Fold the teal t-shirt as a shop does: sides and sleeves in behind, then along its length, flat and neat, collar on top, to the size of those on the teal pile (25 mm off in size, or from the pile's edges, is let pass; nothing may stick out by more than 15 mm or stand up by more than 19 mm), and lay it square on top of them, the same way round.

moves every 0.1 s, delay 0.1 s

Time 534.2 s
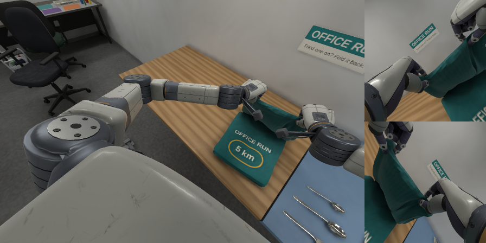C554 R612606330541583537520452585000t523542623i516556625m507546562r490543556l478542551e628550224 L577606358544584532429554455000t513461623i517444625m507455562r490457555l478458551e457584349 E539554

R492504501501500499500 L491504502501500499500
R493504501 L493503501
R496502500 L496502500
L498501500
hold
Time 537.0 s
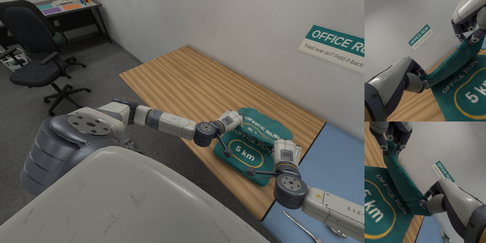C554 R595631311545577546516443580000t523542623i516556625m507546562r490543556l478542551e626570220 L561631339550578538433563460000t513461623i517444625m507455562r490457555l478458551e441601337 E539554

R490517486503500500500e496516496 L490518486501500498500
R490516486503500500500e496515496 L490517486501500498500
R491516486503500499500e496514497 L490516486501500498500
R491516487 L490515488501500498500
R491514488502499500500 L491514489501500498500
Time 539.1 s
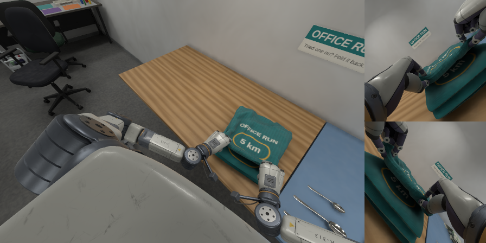C554 R586646298545572553515436576000t523542623i516556625m507546562r490543556l478542551e621584216 L552647327555573541438568462000t513461623i517444625m507455562r490457555l478458551e433610326 E539554

R500501497501500500500 L499501498501500499500
R499502495502500500500 L498502496
R497504493 L497504494501500499500
R496504493502500500500 L496504493501500499500
R496505492502500499500e497509491 L496505492502500499500
R496505491502500499500e496511488 L496504491
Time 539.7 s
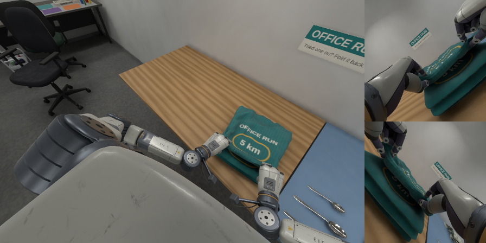C554 R585648296545571555514434574000t523542623i516556625m507546562r490543556l478542551e620587214 L551648324556571542439570463000t513461623i517444625m507455562r490457555l478458551e432611324 E539554

R497505491502500500500 L496504491502500499500
R497504492503500500500 L496504492501500498500
R497504493 L496504494
R497503495 L497503496501500499500
R499502497501500500500 L498502497
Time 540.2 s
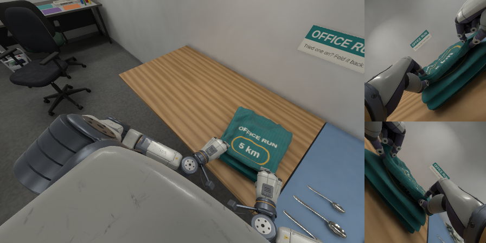C554 R583650292545569557514431571000t523542623i516556625m507546562r490543556l478542551e619590211 L549650321558569543440572464000t513461623i517444625m507455562r490457555l478458551e432613322 E539554

hold
R500500499
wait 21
Rt498530483i508465479m500499501 Lt507466482i507533481
R500499499t495516492i504478489m500498503r500498502l500499501 Lt505480491i504520490m500501503r500500503l500501501
Rt493494500i500502498m500498509r500499504l501497504 L499499499t503504499i500497498m500501507r500501504l501502505
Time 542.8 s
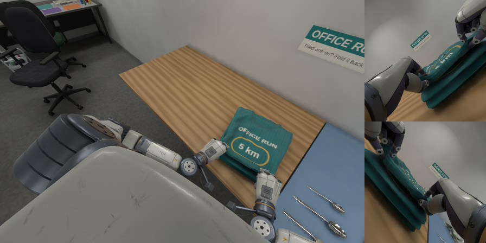C554 R583650292545568557514431571000t523542623i516556625m507545563r490543556l478542551e619591210 L549650320558569544440572465000t513461623i516444625m507455562r490457556l478458551e432613321 E539554

R499499499t492481502i499515500m500499510r500498509l500499506 Lt502517501i499484500m500501510r500501506l501503507
R499499499t491479502i498517500l500499504 L499499499t502519501i499482501r500501504l501502507
R499498499t495482501i499516501m499501503l500500502 L499499499t501516501i499483501m499500505
Rt499493500i500505500m499500502l500500502 L499499499t500506500i499495500r500500502
R499499500t501500500m500500501r500500501 L499499499t500501500i500501500r500500502
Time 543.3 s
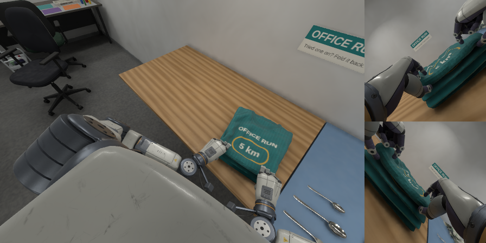C554 R583650291545568557514431571024t514520624i515574625m506544573r490541565l478540557e619591210 L548650320558569544440572465024t515480624i515425625m506457573r490459562l479461559e431613321 E539554

R499499499i500498500 Lt500499500r500500502
R498499498l501500501 L499499499r500500502
R496498495l501499502 L496498495t500499500
R493498491l501500501 L492497491r500501501
R490498488i500499500l500500501 L490497488r500501501e494499499
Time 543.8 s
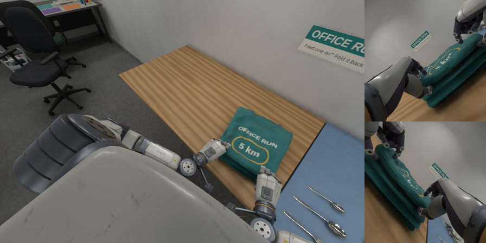C554 R582649290545568557514431571022t515521624i515573625m506543574r490541566l479539559e619591209 L547649318558569544440572465022t515479624i515427625m506457574r490459565l479461559e430613321 E539554

R489498488 L490497488e495499499
R490498488 L491497488
R491496489499500501500e497506486 L491497489499500501500
R494491491497500503500 L493492492497500503500
R497484494495500507500 L495484496494500505500
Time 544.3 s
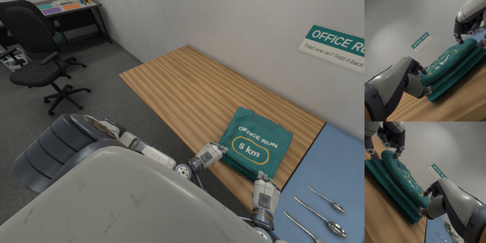C554 R577647284545569557515432572022t515521624i515572625m506543574r490541566l479540560e618593204 L542647312557570543440571464022t515479624i515427625m506457574r490460566l479461559e427612320 E539554

R499480497493500509500 L497480498491500507500
R500480498492500509500 L497480499490500508500
R500481497492500509500 L497480499491500508500
R500481497493500509500 L497481499492500507500
R500487497496500506500 L499487499495500504500
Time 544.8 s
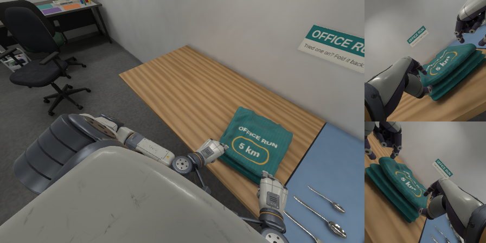C554 R576639282534581547524444579022t515521624i515572625m506543574r490541566l479540560e622585199 L540638311548582532432558455022t515479624i515427625m506457574r490460566l479461559e426608324 E539554

hold
L500500500
hold
hold
R504496501498500502500 L499496505498500502500e501493509
R510491502496500504500 L499491511495500504500
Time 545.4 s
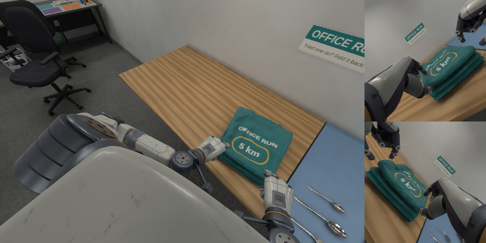C554 R576636281531584545526447581022t515521624i515572625m506543574r490541566l479540560e623583198 L540636311546584529430554453022t515479624i515427625m506457574r490460566l479461559e427607326 E539554

R516487503494500505500e508475494 L500487517494500505500
R518486504493500505500 L500487519493500505500
R520485504492500506500 L500485521493500506500
R521484505492500506500 L500485522492500507500
R523485506492500506500 L500484524492500507500
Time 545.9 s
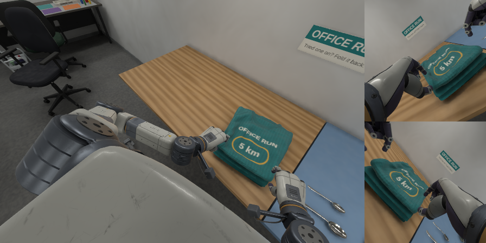C554 R584630283523591535530459586022t515521624i515572625m506543574r490541566l479540560e628569193 L539630319538590520426542448022t515479624i515427625m506457574r490460566l479461559e427598335 E539554

R525486507492500507500 L501485526492500506500
R527488508492500507500 L502488528492500506500
R527489509493500507500 L504491529492500506500
R527493511493500506500 L504494530493500506500
R527497512493500505500e502483502 L505496530493500506500
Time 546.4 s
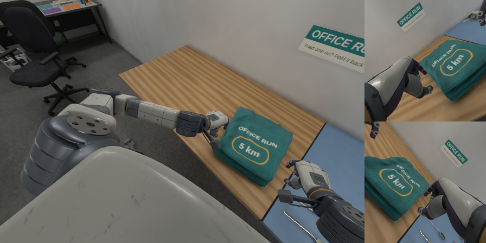C554 R596624286512597523534474590022t515521624i515572625m506543574r490541566l479540560e629558188 L540624332528596507422527443022t515479624i515427625m506457574r490460566l479461559e428587342 E539554

R528500513493500505500e502484506 L506499530494500506500
R528500514494500505500e502486507 L508500531494500505500
R528500514495501505500e502488509 L508501531494500504500e509488509
R528501515495500504500 L509501531494500504500e510489509
R528502515495500504500 L509502531495500504500
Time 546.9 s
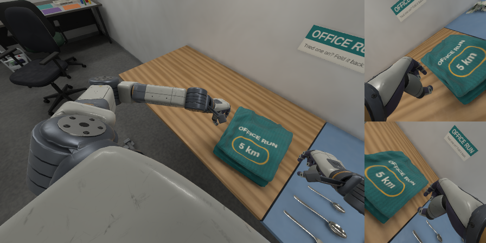C554 R609624292504599513536487592022t515521624i515572625m506543574r490541566l479540560e630551192 L543624347519598496420513441022t515479624i515427625m506457574r490460566l479461559e432580347 E539554

R527503516495500504500 L510503530496500504500
R526504516496500503500 L510504529496500503500
R525504516497500503500 L511504528497500503500
R523505515497500502500 L510505526497500502500
R522506515498501502500 L510506524498500502500
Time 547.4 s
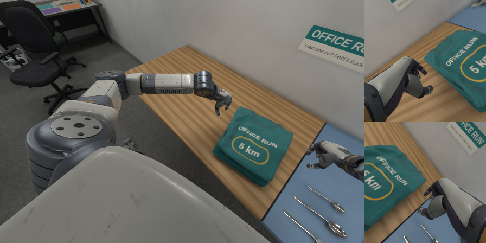C554 R622626300497600505536496593022t515521624i515572625m506543574r490541566l479540560e630548200 L548626361513599489420504441022t515479624i515427625m506457574r490460566l479461559e439579349 E539554

R519507515498500501500 L510507522498500502500
R518508513498500501500e500498517 L510508520
R515507512499500501500e499498516 L509507518
R513506510 L506506515500499500500
R508504506 L504504508
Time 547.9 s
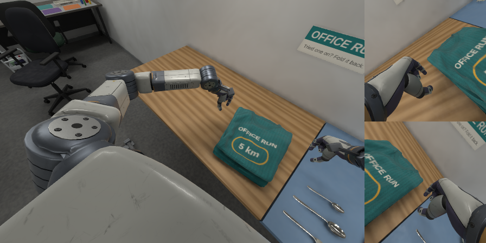C554 R631630307495600502536500593022t515521624i515572625m506543574r490541566l479540560e630549208 L553630371511599486420501441022t515479624i515427625m506457574r490460566l479461559e446581350 E539554

R503501502500500500500 L502501503500500500500
hold
hold
hold
L500502489501497501500t500510500i500491500
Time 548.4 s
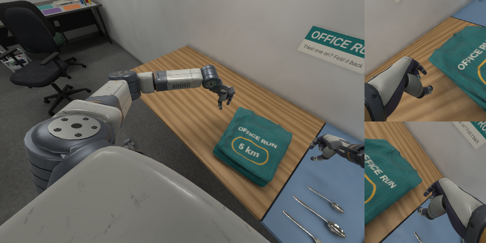C554 R633631308495600502536500593022t515521624i515572625m506543574r490541566l479540560e630549209 L553631373511598486420500440022t515479624i515427625m506457574r490460566l479461559e447581350 E539554

L500504477502494503500
L500505469503493503500
L501505468503493503500
R500500500 L501506468503493503500
L501506470503493503500
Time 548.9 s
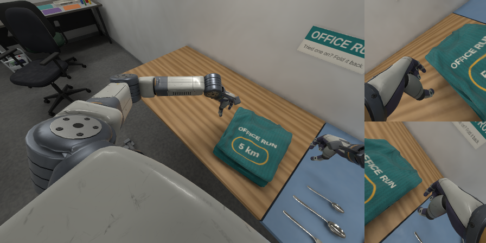C554 R633631308495600502536500593022t515521624i515572625m506543574r490541566l479540560e630549209 L553633361508599491426500433036t515489624i515418625m506457574r490460566l479461559e448585349 E539554

L501505471503493503500e512508499
L501505469503493504500
L501505470503493504500
L501505470503493503500
L501507472503493503500
